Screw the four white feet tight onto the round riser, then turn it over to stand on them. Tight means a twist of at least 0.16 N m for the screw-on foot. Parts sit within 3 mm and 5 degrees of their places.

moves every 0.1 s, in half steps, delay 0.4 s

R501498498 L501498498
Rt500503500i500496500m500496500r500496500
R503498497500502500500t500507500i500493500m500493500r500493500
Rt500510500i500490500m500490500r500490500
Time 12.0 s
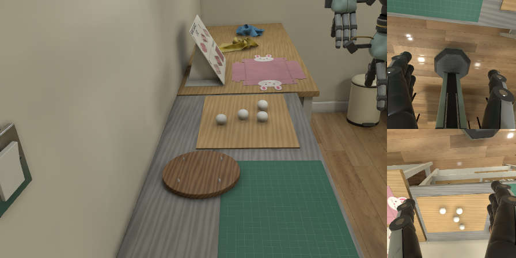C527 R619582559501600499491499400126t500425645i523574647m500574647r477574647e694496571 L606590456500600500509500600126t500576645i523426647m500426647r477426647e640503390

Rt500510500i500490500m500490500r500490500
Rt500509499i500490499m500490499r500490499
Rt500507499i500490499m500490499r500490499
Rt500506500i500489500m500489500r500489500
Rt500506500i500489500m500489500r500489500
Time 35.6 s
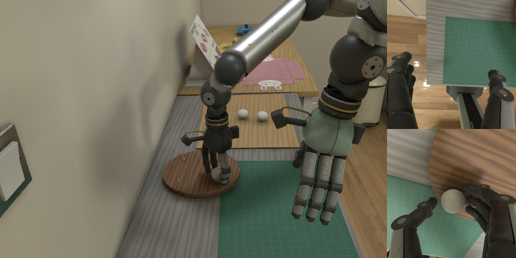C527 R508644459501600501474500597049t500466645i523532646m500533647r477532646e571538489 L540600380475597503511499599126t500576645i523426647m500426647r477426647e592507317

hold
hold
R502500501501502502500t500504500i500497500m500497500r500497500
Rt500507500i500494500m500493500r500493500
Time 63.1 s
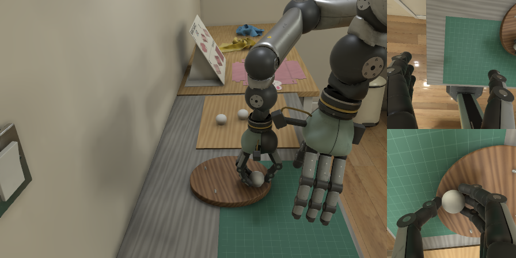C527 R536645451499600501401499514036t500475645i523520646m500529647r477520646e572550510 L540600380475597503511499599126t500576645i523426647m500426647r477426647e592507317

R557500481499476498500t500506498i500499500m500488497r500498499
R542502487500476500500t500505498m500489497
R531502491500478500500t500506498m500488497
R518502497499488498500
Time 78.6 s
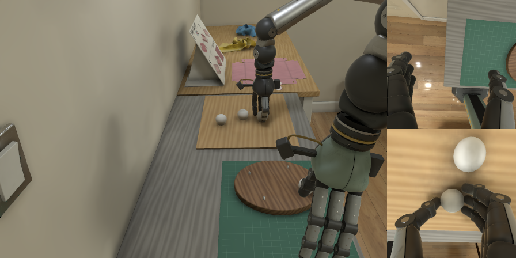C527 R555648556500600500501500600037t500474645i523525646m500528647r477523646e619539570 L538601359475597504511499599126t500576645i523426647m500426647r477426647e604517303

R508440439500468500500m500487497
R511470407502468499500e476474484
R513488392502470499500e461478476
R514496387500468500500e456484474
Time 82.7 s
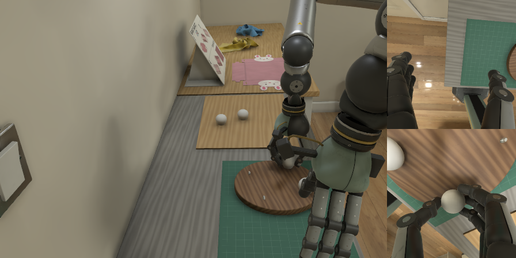C527 R559644470499600500419499559035t500475645i523519645m500528647r477518645e580535531 L538601358475597503511499599126t500576645i523426647m500426647r477426647e604517303

R498500501500620500500t500508498r500499500
R499500502500616500500t500509498i500499500m500487498
R499500502498616501500t500510497m500487497e500506500 Le496498501
R499500502498618501500i500498500m500486497r500498499e500496500
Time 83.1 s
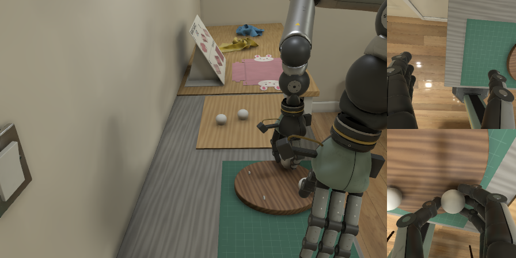C527 R559644470500600500473500596035t500475645i523520645m500528646r477518645e581539532 L538601358475597503511499599126t500576645i523426647m500426647r477426647e604517303

R499500504498616501500
R499500504498618501500t500509498m500488498e500500500 Le497498503
R499500504500618500500t500508498e498492499
R499500504500614500500r500500501
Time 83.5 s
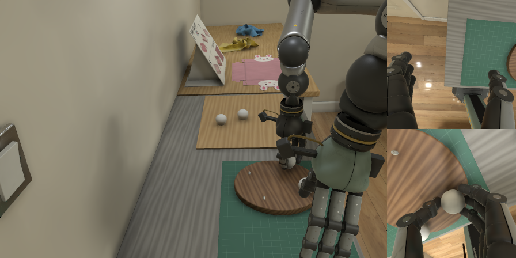C527 R558644470500600500566500575035t500475645i523519645m500528647r477518646e581543533 L538601358475597503511499599126t500576645i523426647m500426647r477426647e604517303

R502500506498614501500t500507498m500488497e501498502 Le497500503
R502500506498616501500t500506499i500501500m500489498
R504500505500616500500t500505499e501506502
R504500505500614500500r500500499e499496498
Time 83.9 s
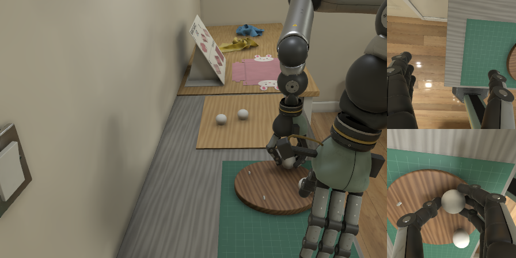C527 R558644471500600500600500497035t500476645i523518646m500529647r477517645e581542534 L538601358475597503511499599126t500576645i523426647m500426647r477426647e604516303

R503500503498614501500t500504499i500501500m500490498r500501500e501494502
R505498503498618501500i500501500
R505498503498618501500e499496498 Le495496504
R505500503499616498500m500488497
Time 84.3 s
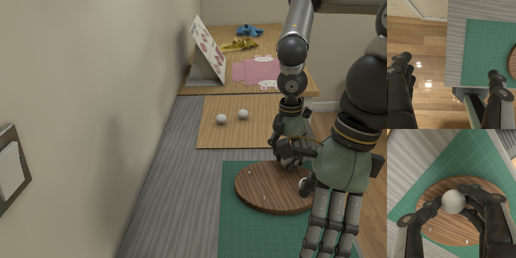C527 R558644471500600500563500422036t500476645i523519646m500529647r477518646e581543534 L538601358475597503511499599126t500576645i523426647m500426647r477426647e604517303

R504498501499616498500e499504498
R506498500498616501500e499494496 Le497496503
R506498498498614501500t500505499
R506498498500616500500e499516502
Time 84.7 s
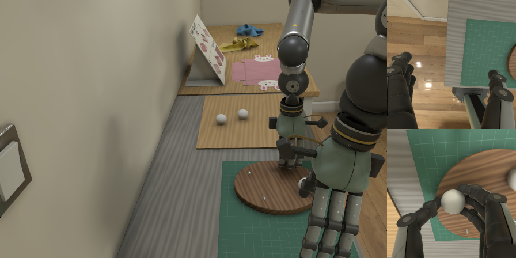C527 R558644471500600500481500402036t500475645i523520646m500529647r477519646e582542535 L538601358475597503511499599126t500576645i523426647m500426647r477426647e604517303

R504498499500610500500
R502498501500570500500m500489498
hold
hold
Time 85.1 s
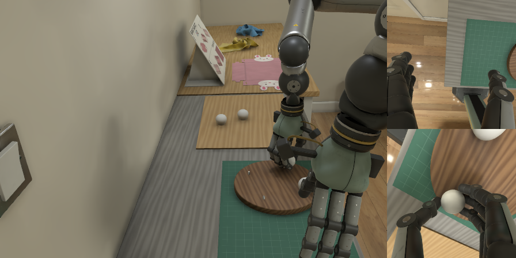C527 R559644471500600500419500441036t500475645i523520646m500528647r477519646e582543535 L538601358475597503511499599126t500576645i523426647m500426647r477426647e604516303

hold
R502500501500502500500t500503499m500495499
Rt500499500m500499500
Ri500501500m500501500r500501500
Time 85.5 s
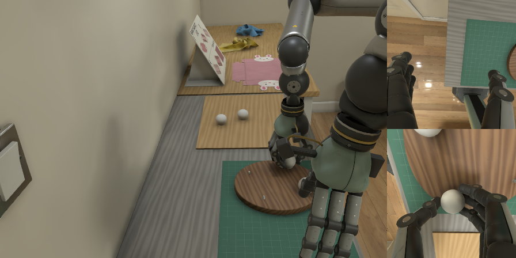C527 R559644471501600500400501500036t500475645i523520646m500528647r477519646e582546535 L538601358475597503511499599126t500576645i523426647m500426647r477426647e604516303

R502498501498494501500t500499500
R502498501498476501500t500499500i500502500m500501500r500502500e500490500
R502498501501452502500t500498500i500502500m500501500r500502500
R501498502501420502500t500495500i500506500m500505500r500506500
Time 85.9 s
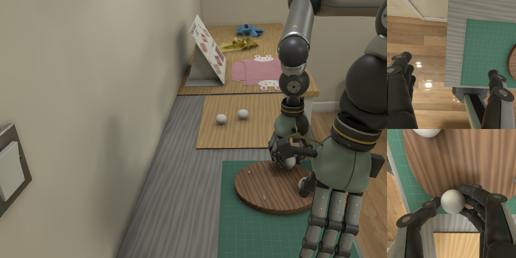C527 R559644471501600500400501501037t500474645i523520646m500529647r477519646e582546535 L538601358475597503511499599126t500576645i523426647m500426647r477426647e604516303

R499498502500394500500t500492499i500510500m500508499r500512500e497484490
R499496502500384500500m500506499
R501498502502382499500t500496500i500506501m500502500e495474491
R501498502500382500500m500498500
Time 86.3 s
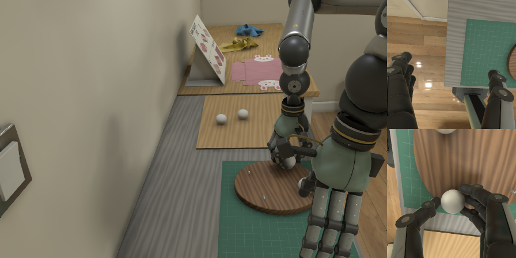C527 R559644471500600500403500475041t500472645i523522646m500531647r477521646e582544535 L538601358475597503511499599126t500576645i523426647m500426647r477426647e604516303

R500498500500380500500m500497500
R501498502501382502500i500501500m500497500e496476489
R501498502501382502500
R500498500500382500500m500498500e497472482
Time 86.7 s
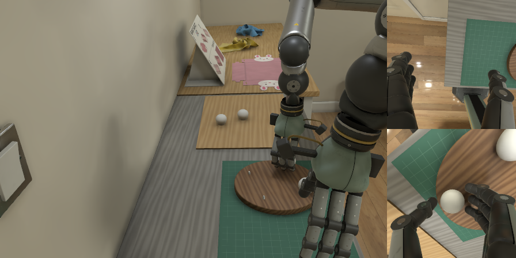C527 R559644471500600500457500410053t500466645i523531646m500537647r477532646e581539533 L538601358475597503511499599126t500576645i523426647m500426647r477426647e604516303

R500500500500380500500
R500498500501382502500
R502498499501382502500e497474482
R502498501502384499500
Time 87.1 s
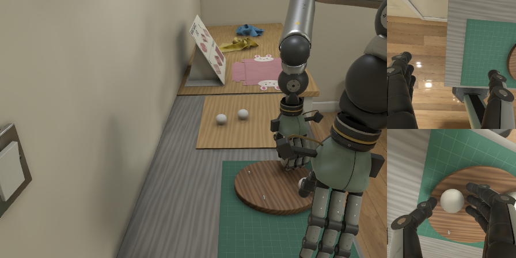C527 R558644471500600500532500405051t500465645i523532647m500534647r477532646e581534532 L538601358475597503511499599126t500576645i523426647m500426647r477426647e604516303

R502498499502384499500
R502498499500380500500e497478482
R502500499498380501500
R502500501501382502500e499488490
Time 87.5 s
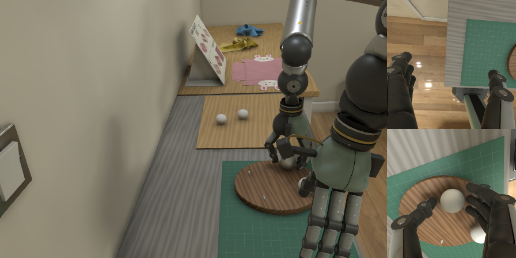C527 R558644471500600500594500467050t500465645i523533647m500533647r477532646e580529528 L538601358475597503511499599126t500576645i523426647m500426647r477426647e605517303

R504500501501382502500
R504498501500382500500e499498498
R504496501500380500500e500500500
R504498501500380500500
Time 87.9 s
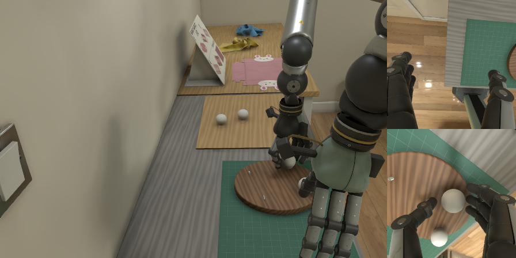C527 R558644471500600500579500562050t500465645i523533647m500533647r477532646e580523524 L538601358475597503511499599126t500576645i523426647m500426647r477426647e604516303

R502498501501380502500e499500498
R502500501501380502500
R505500503500390500500
R503498503500430500500
